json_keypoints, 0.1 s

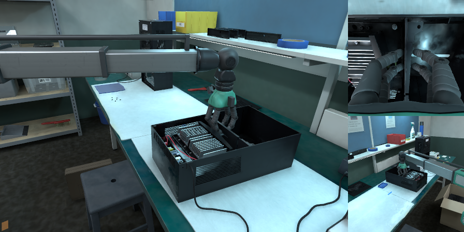R 953 402 882, 1 -2 -100, 72 69 -1, 19, tips 19 -12 146, 18 23 147, -18 22 147, -18 -11 146. Camera 1002 -312 1267, -27 86 -44, 95 30 1
{"arm": {"points": [951.7, 404.5, 1002.3, 938.6, 388.9, 882.5, 966.6, 415.9, 882.2], "thumb": [18.6, -12.1, 146.1], "index": [18.4, 22.8, 146.6], "middle": [-18.4, 21.5, 146.9], "ring": [-18.4, -11.5, 145.9]}}

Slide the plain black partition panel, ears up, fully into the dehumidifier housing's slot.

{"arm": {"points": [951.7, 404.5, 1025.2, 938.7, 389.0, 905.4, 966.5, 415.8, 905.1], "thumb": [18.5, -11.6, 146.1], "index": [18.4, 23.1, 146.2], "middle": [-18.4, 22.1, 147.4], "ring": [-18.4, -13.5, 145.9]}}
